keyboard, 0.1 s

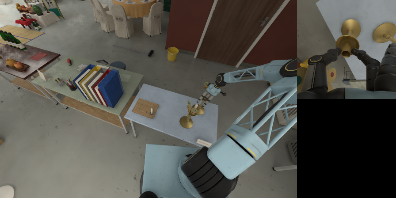R 567 873 674, 0 99 17, -71 12 -69, 28, tips 0 -27 176, 30 122 160, 0 24 178, -30 123 159. Base. Camera 1134, 0 81 59, 100 0 0

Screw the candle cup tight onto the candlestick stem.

> x20 thumb 0 9 -3 index 0 -4 3 middle 0 -13 -5 ring 0 -4 4
